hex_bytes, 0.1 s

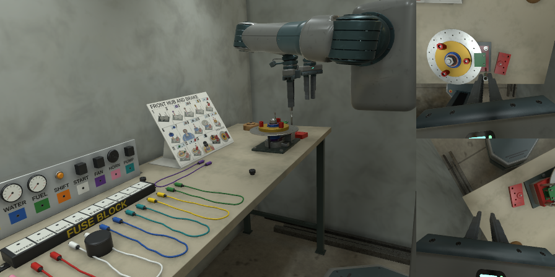R 531 211 1575, 0 100 0, -94 0 -35, 26. L 377 213 1386, 0 100 0, 44 0 90, 14. Base. Camera 394, -2 24 97, 100 9 0

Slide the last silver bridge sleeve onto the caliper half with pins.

800800800800800800CC6801801846800800800FFF800800800
